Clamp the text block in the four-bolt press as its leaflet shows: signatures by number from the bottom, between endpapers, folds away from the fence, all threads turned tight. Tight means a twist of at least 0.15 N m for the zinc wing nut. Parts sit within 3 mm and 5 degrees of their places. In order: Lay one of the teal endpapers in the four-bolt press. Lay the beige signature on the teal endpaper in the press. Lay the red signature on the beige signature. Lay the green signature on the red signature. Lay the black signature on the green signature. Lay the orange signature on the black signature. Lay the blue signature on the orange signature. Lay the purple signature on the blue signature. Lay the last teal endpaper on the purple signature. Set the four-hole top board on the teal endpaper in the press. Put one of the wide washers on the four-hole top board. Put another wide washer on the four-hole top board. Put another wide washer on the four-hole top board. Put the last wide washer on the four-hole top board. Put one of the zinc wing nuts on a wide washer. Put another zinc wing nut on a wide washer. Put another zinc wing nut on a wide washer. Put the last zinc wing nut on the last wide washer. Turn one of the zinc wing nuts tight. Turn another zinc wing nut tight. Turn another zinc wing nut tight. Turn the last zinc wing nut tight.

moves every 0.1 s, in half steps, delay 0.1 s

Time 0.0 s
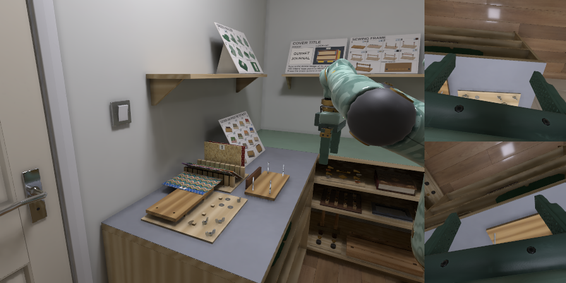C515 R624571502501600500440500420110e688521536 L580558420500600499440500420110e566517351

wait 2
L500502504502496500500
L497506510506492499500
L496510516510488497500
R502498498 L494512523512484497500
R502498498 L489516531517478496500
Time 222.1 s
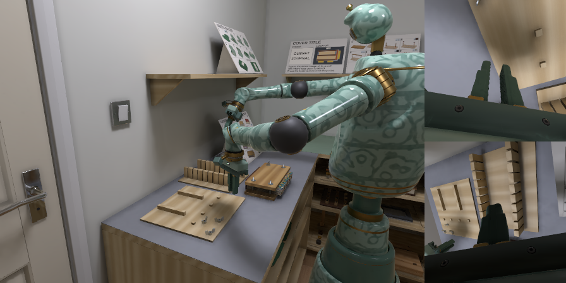C515 R514573571455584468533548581000e611519584 L517608465500600500450500586016e547536401

L452522419498514502500
L471544449498508502500
L492564479500504500500
L504550498
L504520502500500502500
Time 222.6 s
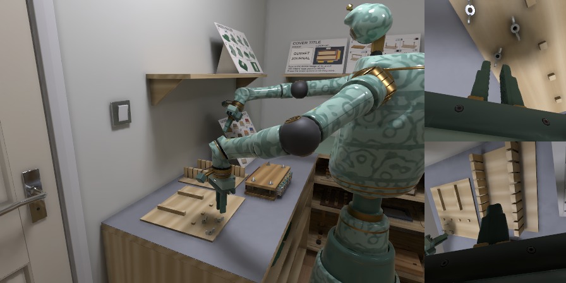C515 R514573571455584469533548581000e611519584 L507618447501600500459500591016e550537395

hold
L502498500
hold
hold
hold
hold
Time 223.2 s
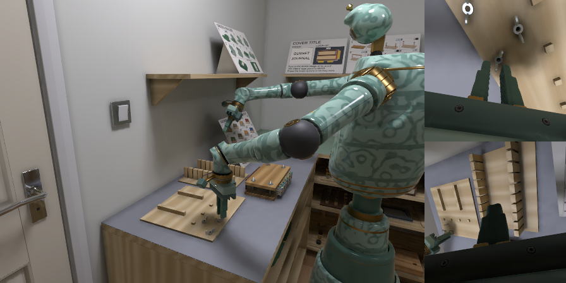C515 R514573571455584468533548581000e611519584 L508620447500600500459500591016e551538396

hold
L500498502
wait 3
L494508499500506500500
L490516497500512500500
L492518497
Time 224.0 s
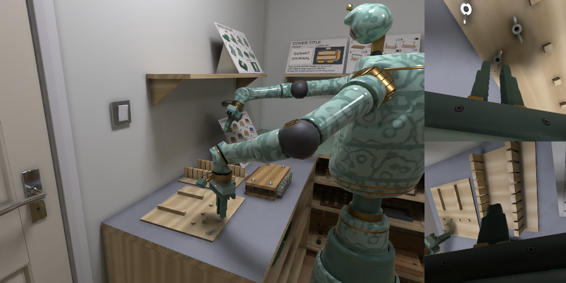C515 R515573571455584468533548581000e611519584 L507622447500600500462500593016e550539397

L496514500500504500500
L500508500
L500502500502500500484
L500500498
hold
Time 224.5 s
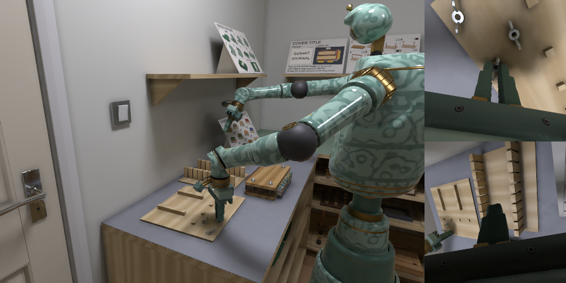C515 R514573571455584468533548581000e611519584 L506624447500600501465500594002e550540398

hold
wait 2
L502496500
L502474500
L502448502
L509430509
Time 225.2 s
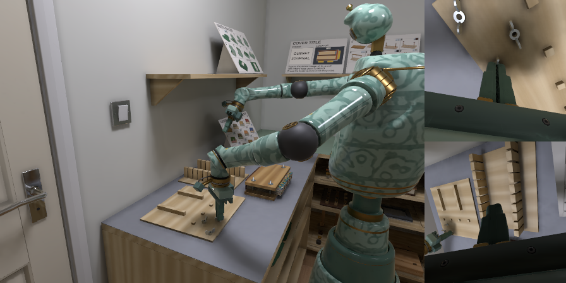C515 R514573571455584468533548581000e611519584 L506621447500600501465499594002e550537396

L522428522
L545448549
L568474578498498498500
L581488593
L582492595
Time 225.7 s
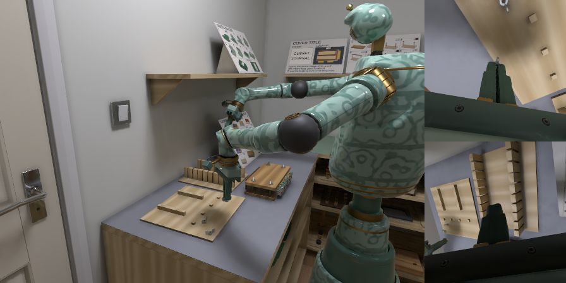C515 R514573571455584468533548581000e611519584 L517608460500600500464500593002e548536398

L582494595
L583494593500498500500
L585494593
L581492593
L582492595500498498500
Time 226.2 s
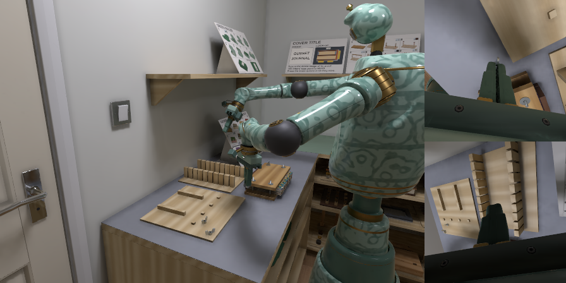C515 R514573571455584469533548581000e611519584 L536607483499600500463500593002e544541412

L582492595
L583494593
L581494591502498500500
L581492593
L582492595
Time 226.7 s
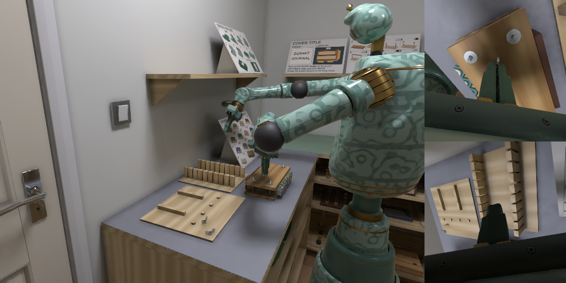C515 R514573571455584469533548581000e611519584 L560605511500600500461500592002e543546444

L583492593500498498500
L581492593
L581492593
L579494591502498500500e556504600
L570500582
